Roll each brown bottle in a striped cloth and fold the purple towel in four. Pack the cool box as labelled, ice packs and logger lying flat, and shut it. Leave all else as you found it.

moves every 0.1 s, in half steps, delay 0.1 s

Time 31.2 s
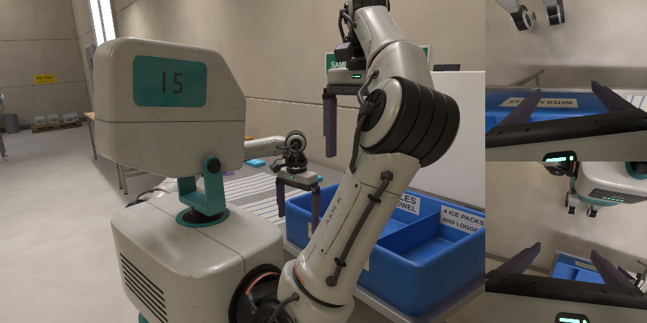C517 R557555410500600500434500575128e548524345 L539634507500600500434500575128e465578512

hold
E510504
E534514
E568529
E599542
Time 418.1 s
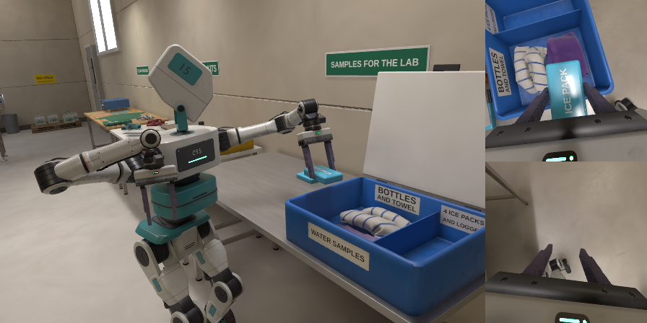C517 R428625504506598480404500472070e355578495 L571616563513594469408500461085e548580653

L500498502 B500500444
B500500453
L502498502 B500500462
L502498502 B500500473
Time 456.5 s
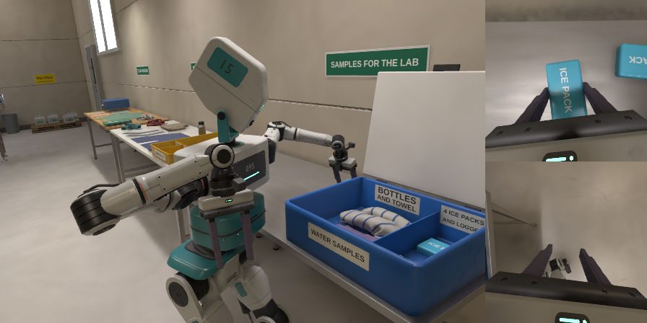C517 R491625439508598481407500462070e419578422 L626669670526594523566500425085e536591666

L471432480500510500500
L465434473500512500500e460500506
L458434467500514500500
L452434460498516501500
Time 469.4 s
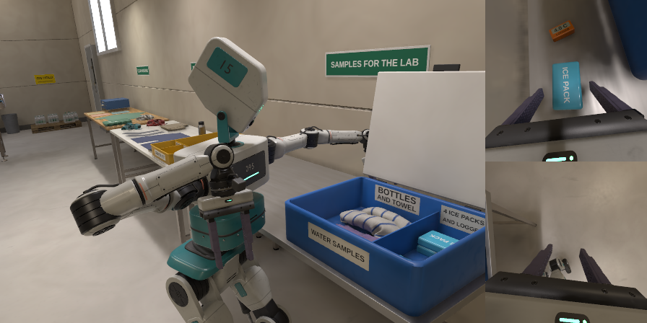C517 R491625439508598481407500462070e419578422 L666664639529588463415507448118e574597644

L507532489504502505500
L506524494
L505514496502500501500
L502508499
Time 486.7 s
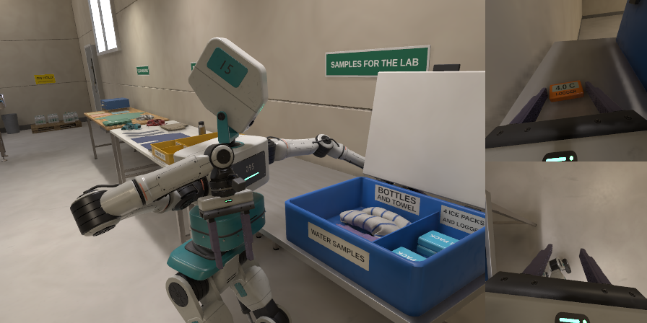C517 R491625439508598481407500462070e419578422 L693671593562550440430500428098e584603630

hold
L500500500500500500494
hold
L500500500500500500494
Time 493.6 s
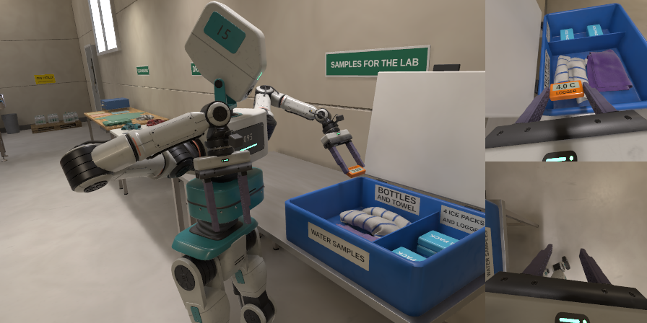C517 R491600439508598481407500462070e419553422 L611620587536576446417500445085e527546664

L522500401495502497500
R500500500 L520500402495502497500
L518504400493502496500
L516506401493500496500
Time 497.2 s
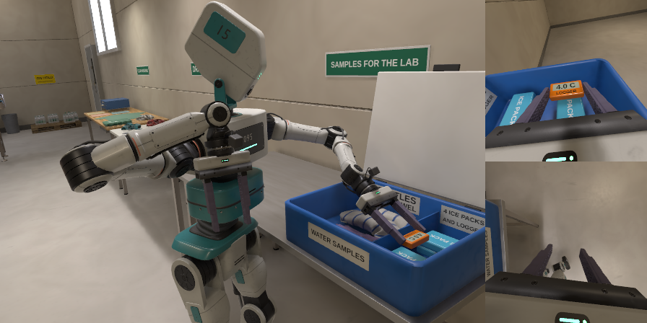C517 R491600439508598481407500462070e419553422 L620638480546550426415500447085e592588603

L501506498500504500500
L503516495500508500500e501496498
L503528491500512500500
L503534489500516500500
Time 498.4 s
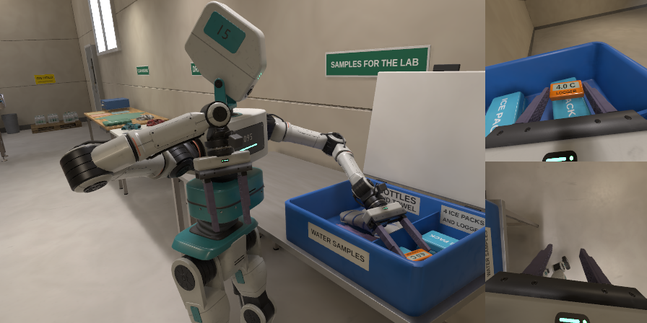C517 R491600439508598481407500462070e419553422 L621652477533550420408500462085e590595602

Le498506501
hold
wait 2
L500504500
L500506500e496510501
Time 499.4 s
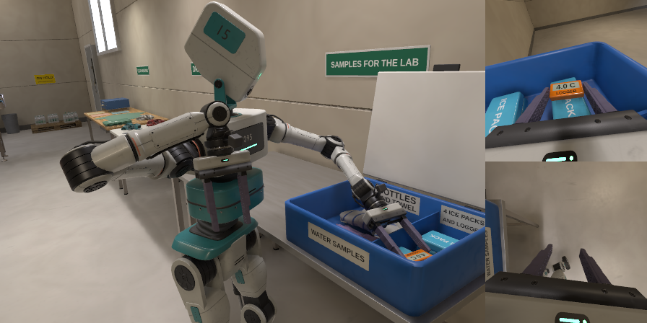C517 R491600439508598481407500462070e419553422 L621652476533550420408500462085e589599602

hold
L500506500500500500524e494510502
L500504500e494512502
Le498506499
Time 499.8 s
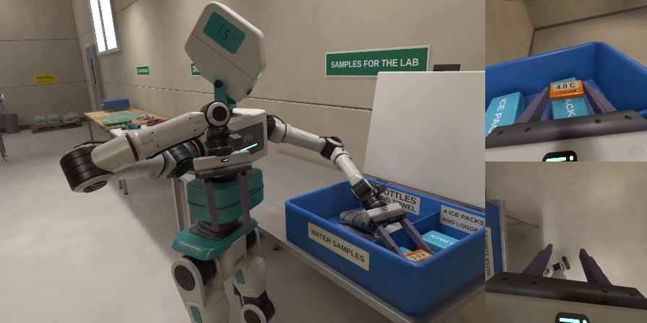C517 R491600439508598481407500462070e419553422 L621652476533549420408500462085e589599603

L500504500502500501500
hold
hold
hold
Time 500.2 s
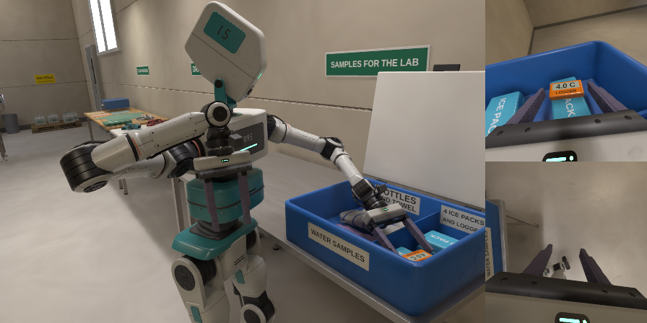C517 R491600439508598481407500462070e419553422 L621652476533550420407500462109e589600602

hold
L499486509
L494470521
L487454533
L484444545500498500500
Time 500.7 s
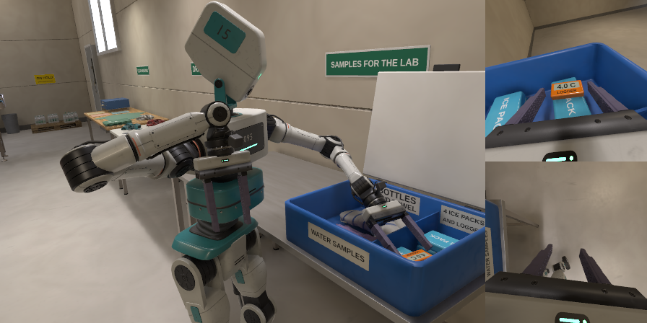C517 R491600439508598481407500462070e419553422 L621649479533550420408500462109e589598605

L482436556
L480434563500496500500
L479432569
L479432574498496501500
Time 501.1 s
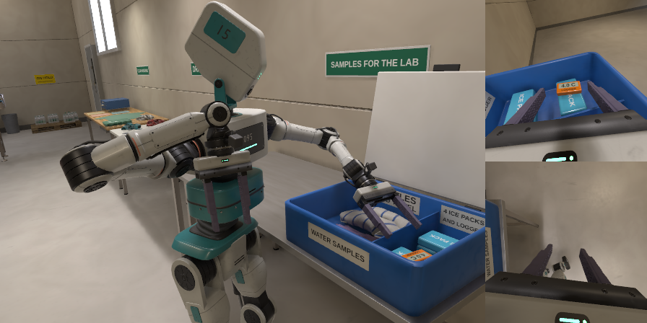C517 R491600439508598481407500462070e419553422 L617636490535550421408500460109e587591618

L482434577498496499500
L483440581498496499500
L487442586496496499500
L490446591493496498500
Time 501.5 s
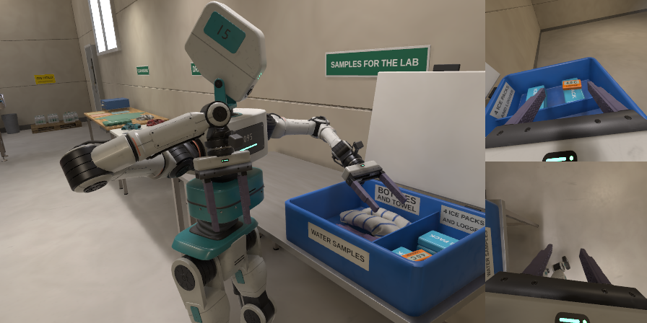C517 R491600439508598481407500462070e419553422 L613622507538549421410500457109e580581635

L493450594493496496500
L494454596493496496500
L494456596493496496500
L495458594493496496500e396434555
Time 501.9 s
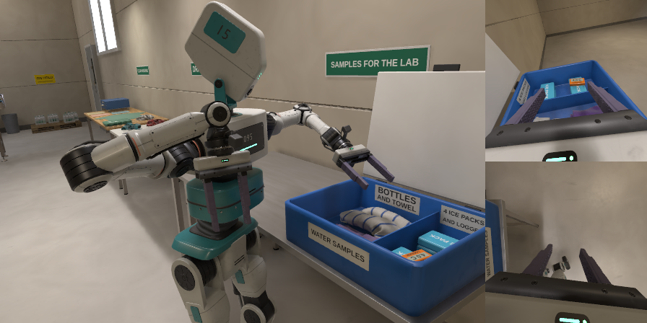C517 R491600439508598481407500462070e419553422 L611610528542544420411500454109e563568653

L497460587493496496500e402420534
L499464580493496496500
L499464578493498496500
L499458586490498495500
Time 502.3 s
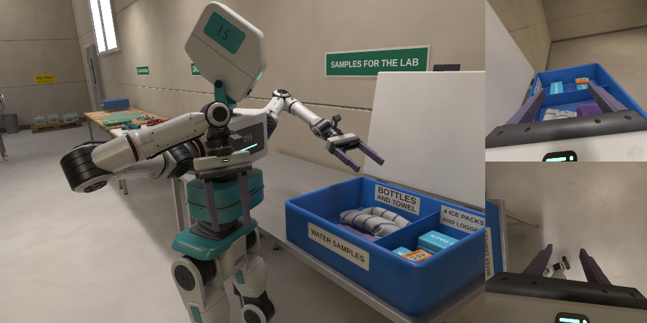C517 R491600439508598481407500462070e419553422 L610602547545538419413500451109e542550661

L499454592486498494500
L498452597483498493500
L498452597481498491500
L498452597479498492500
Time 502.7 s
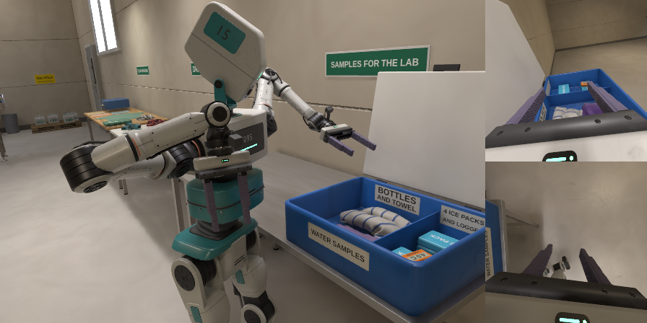C517 R491600439508598481407500462070e419553422 L610592567548528417414499449109e527526654

L501452598477498492500
L503452597476498491500
L505452597476498491500
L508452596476498491500
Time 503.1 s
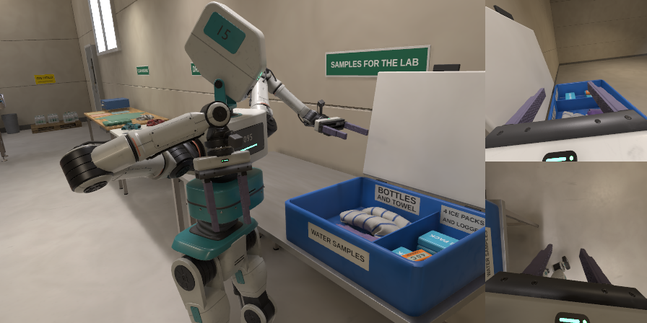C517 R491600439508598481407500462070e419553422 L610581589551511415414496448109e520524653

L516452591474498491500
L526452586472496492500e506542527
L538450583472496490500
L549448577472496490500
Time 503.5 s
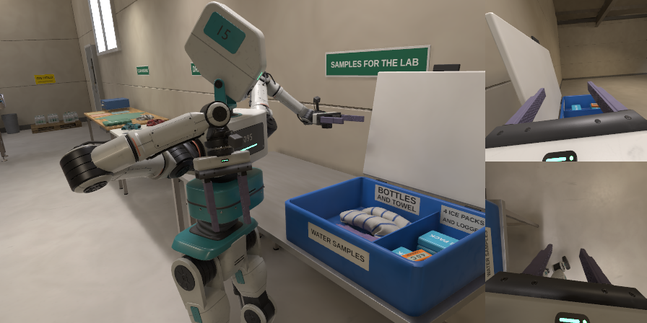C517 R491600439508598481407500462070e419553422 L613570609553492415415492448109e519530657

L558448572472496492500
L565448570470496492500
L563452562472496492500
L553460551477496494500
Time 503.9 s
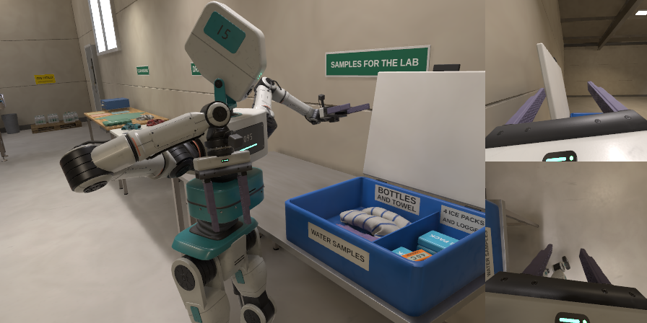C517 R491600439508598481407500462070e419553422 L625559625553471420415487448109e528540661

L538470534484496496500
L523482520489496497500
L512492511493496498500
L506498505
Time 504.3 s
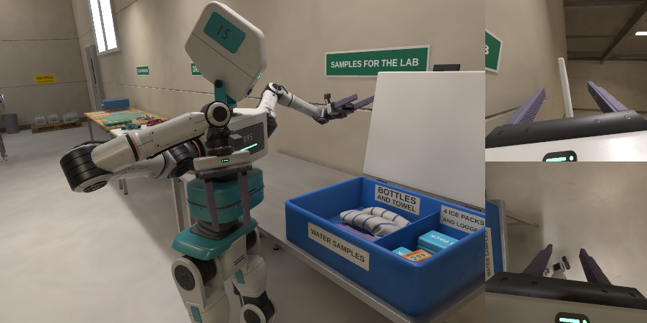C517 R491600439508598481407500462070e419553422 L634552633553459426416483449109e534546662

hold
hold
hold
L505500490500500500496
L513500479
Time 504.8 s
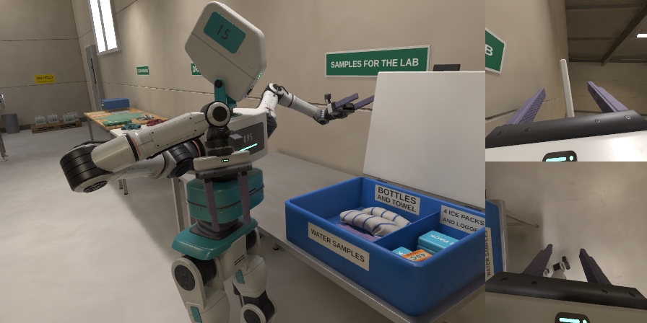C517 R491600439508598481407500462070e419553422 L635552634554458427416483448109e534546662

L521500466e506506500
L525500459500500500496e509510501
L528500456500500500496
L529502458500500500496
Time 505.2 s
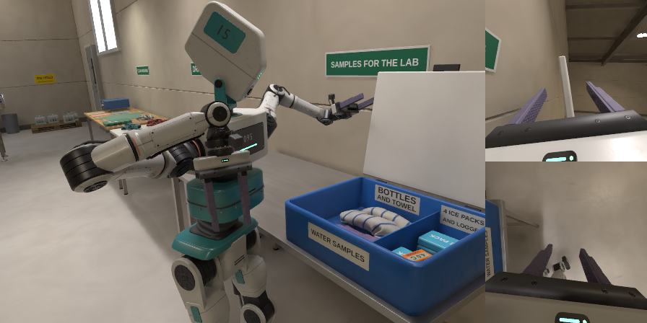C517 R491600439508598481407500462070e419553422 L639552627554458427416483448102e536547662

L522502464500500500496
L516500472500500500496
L512500484500500500496
L506500492500500500496
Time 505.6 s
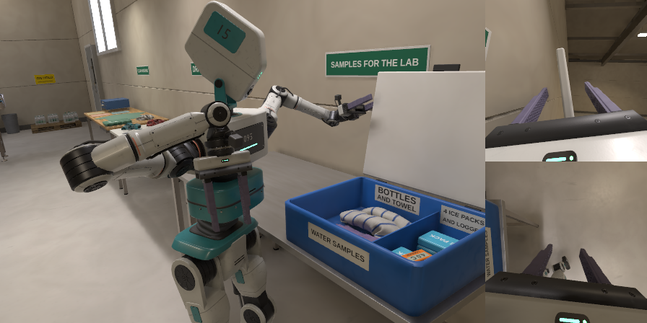C517 R491600439508598481407500462070e419553422 L644552619554458427416483448094e539549662

L503500497501500502496
L499500498501500502496
L500500500500500500496
L500500500500500500496
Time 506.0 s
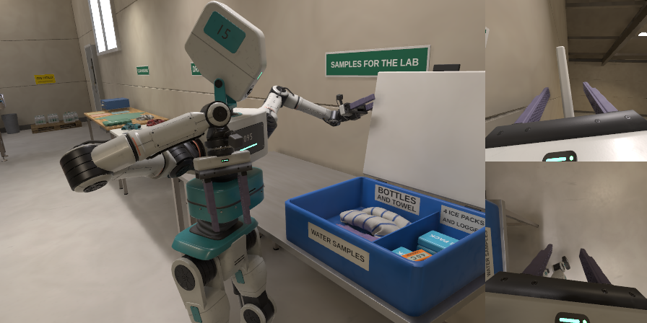C517 R491600439508598481407500462070e419553422 L645552618554459427416482448086e540549662

L500500500500500500496
L500500500500500500496
L500500500500500500496
L500500500500500500496
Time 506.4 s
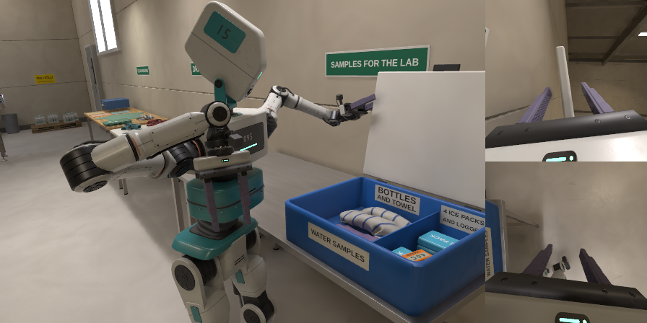C517 R491600439508598481407500462070e419553422 L645552618554459427416482448078e540549662

L500500500500500500496
L500500500500500500496
L500500500500500500496
L500500500500500500496
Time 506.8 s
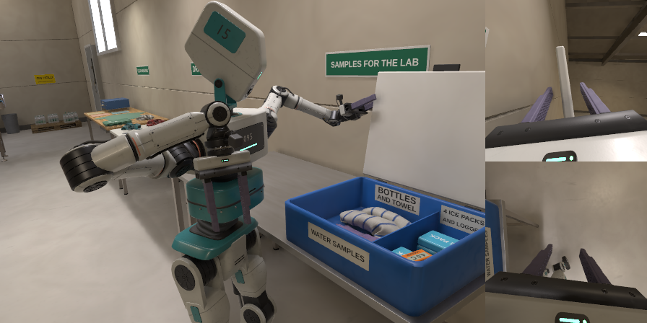C517 R491600439508598481407500462070e419553422 L645552618554459427416482448070e540549662

L500500500500500500496
L500500500500500500496
L500500500500500500496
L500500500500500500496
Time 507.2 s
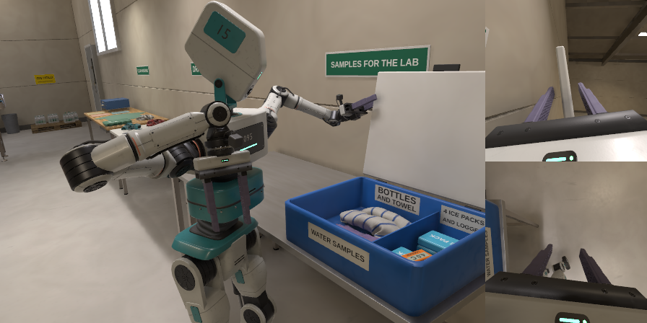C517 R491600439508598481407500462070e419553422 L645552618554459427416482448062e540549662

L500500500500500500496
L500500500500500500496
L500500500500500500496
L500500500500500500496
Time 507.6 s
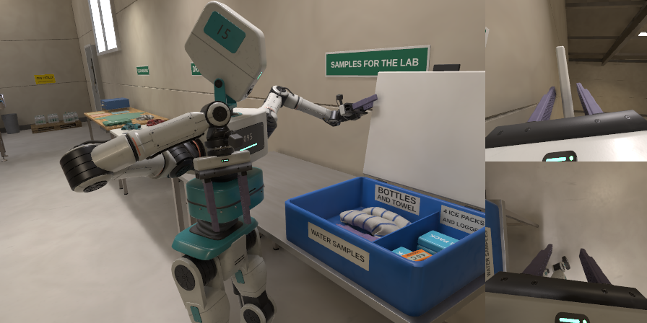C517 R491600439508598481407500462070e419553422 L645552618554459427416482448054e540549662

L500500500500500500496
L500500500500500500496
L500500500500500500496
L500500500500500500496
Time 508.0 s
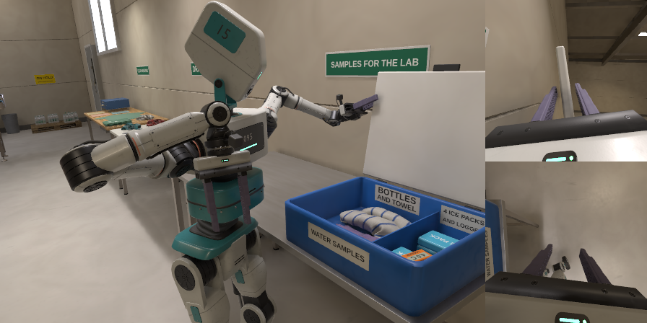C517 R491600439508598481407500462070e419553422 L645552618554459427416482448046e540549662

L500500500500500500496
L500500500500500500496
L495500497501500498496
L483496491505500494500
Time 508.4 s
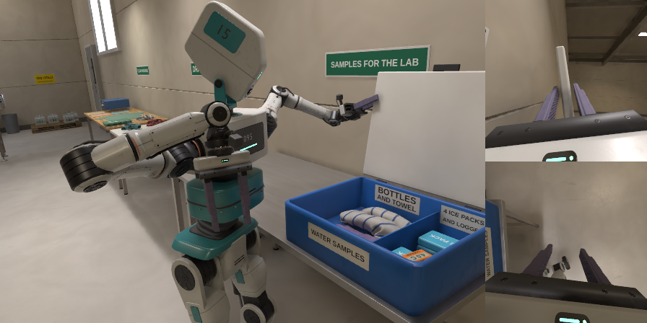C517 R491600439508598481407500462070e419553422 L645552618554459427416482448038e540549662

L469494480507500489500
L453492470510500484500
L443494463511500480500
L442496461513500479500
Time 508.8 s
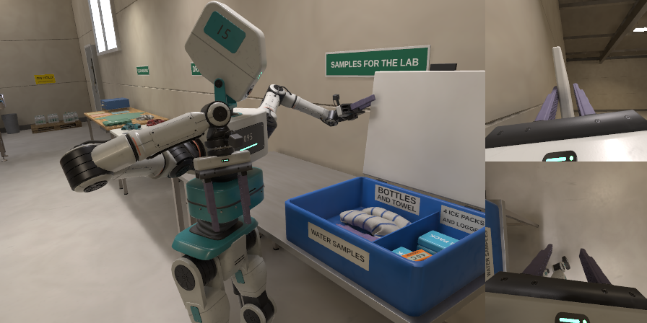C517 R491600439508598481407500462070e419553422 L638551614551458425415491447037e536547662

L443498463513502479500
L443502463513502479500e466496504
L440504462513500481500
L441506464513500481500
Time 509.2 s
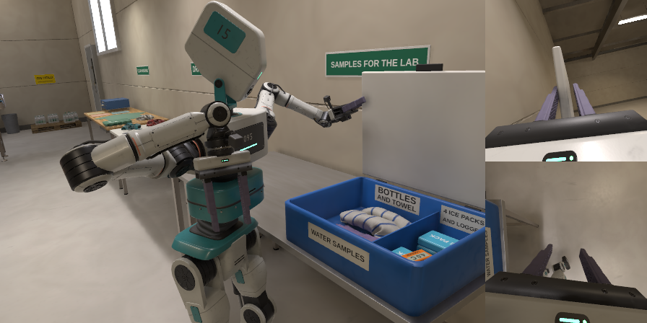C517 R491600439508598481407500462070e419553422 L625550606544458421415509448037e529545663

L443512463513502479500
L445514463513502479500
L445518463513502479500
L445520465513500479500
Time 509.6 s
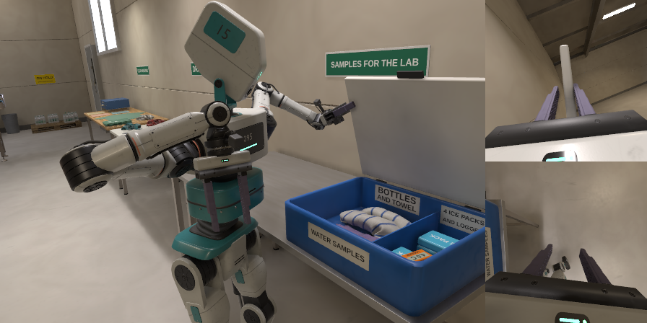C517 R491600439508598481407500462070e419553422 L613553598538459417418527449037e522543663

L445524465513500481500
L446526466513500481500e477504501
L448528466513502479500e480506502
L450532467513502479500e484508503
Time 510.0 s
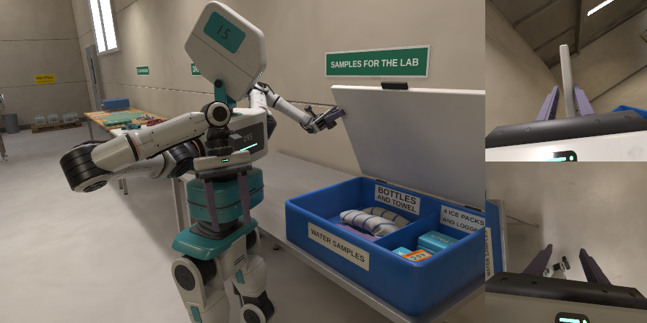C517 R491600439508598481407500462070e419553422 L600558590532462413424543452037e517543663

L451534469513500481500e485504500
L453538468513500481500
L455540470513500481500
L456542472513500479500
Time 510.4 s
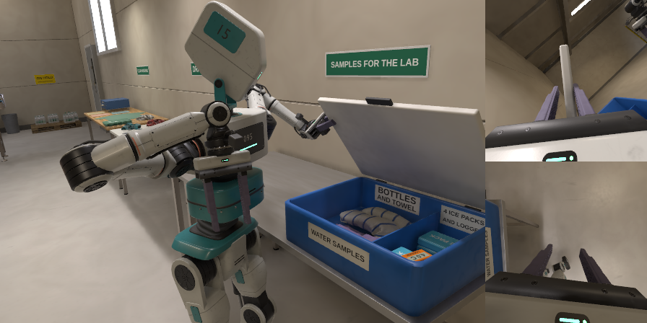C517 R491600439508598481407500462070e419553422 L587566582526466409433561458037e513544663

L458546471513500479500e510494499
L460548472513502481500e527478494
L463550474513502481500e534480496
L463552474513500481500e527496498
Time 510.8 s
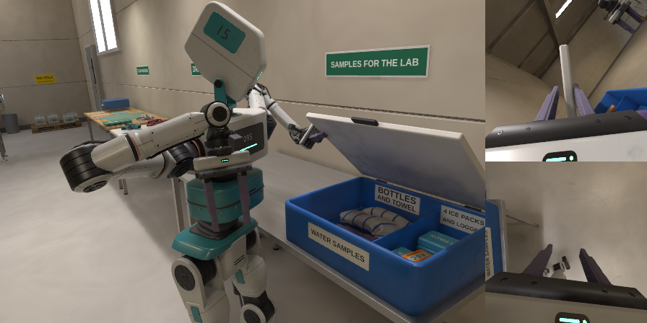C517 R491600439508598481407500462070e419553422 L579575577521471407442573464037e515543663

L465554475513500481500e531498499
L466556477513500481500e535504500
L468558478513500479500
L471560480513500479500
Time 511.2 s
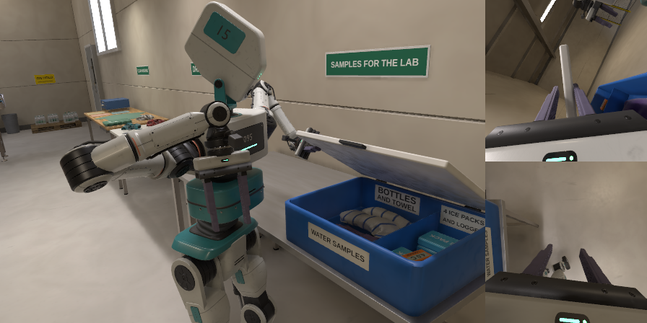C517 R491600439508598481407500462070e419553422 L571586572518477404453584471037e522542663

L473562481513500481500e540518502
L476562482513500481500e557514495
L478564484513500481500e567514492
L481566487513500481500e565518493
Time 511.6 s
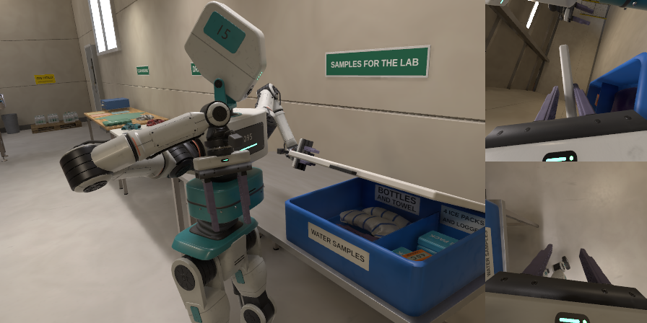C517 R491600439508598481407500462070e419553422 L564600568514484402467592480037e531546663

L484562488511500482500e556526493
L489554491510500484500e546528492
L492546494509500487500e538524493
L494540495509500489500
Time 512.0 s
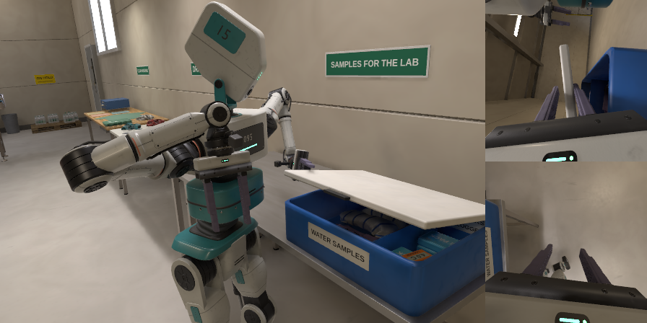C517 R491600439508598481407500462070e419553422 L560613565513490401480597488037e543551661

L494534495507500489500
L497526497504500493500
L499518498503500495500e519512494
L500510500e517502495
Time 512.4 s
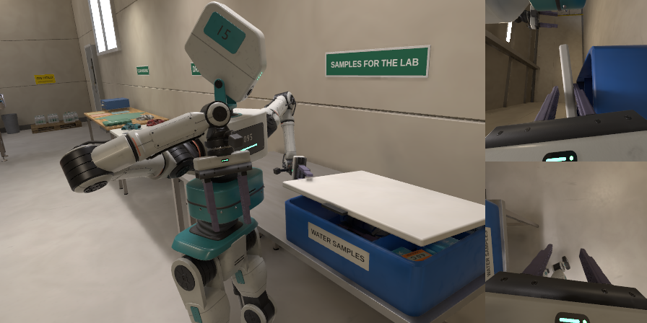C517 R491600439508598481407500462070e419553422 L559621564512494401488599493037e548555661

L500504500e510500497
Le506500498
hold
hold
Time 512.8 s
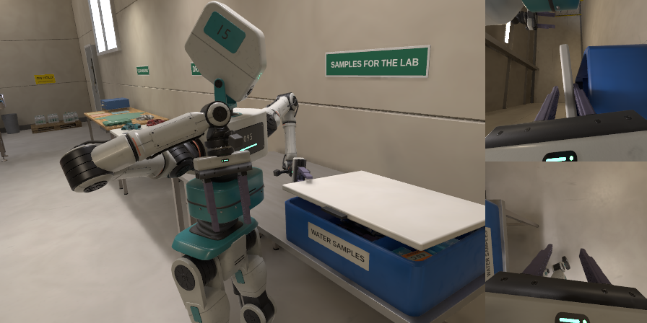C517 R491600439508598481407500462070e419553422 L559622564512495401489599494038e550556660

hold
L501502502499500498500
L497506505501500498500
L494512508501500498500
L490516509503500495500
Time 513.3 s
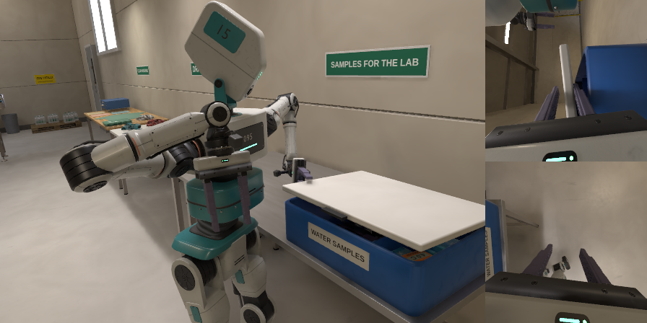C517 R491600439508598481407500462070e419553422 L559623564512496401490599494037e551556660

L490516509503500495500
L491514511503500495500
L491508513
L493502517
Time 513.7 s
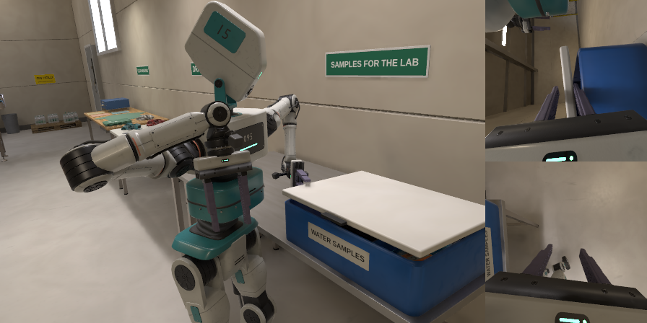C517 R491600439508598481407500462070e419553422 L557627566512497401494600496037e552558659

L493500519e505494496
L493500519e505494496
L495500518e503496497
L495500518
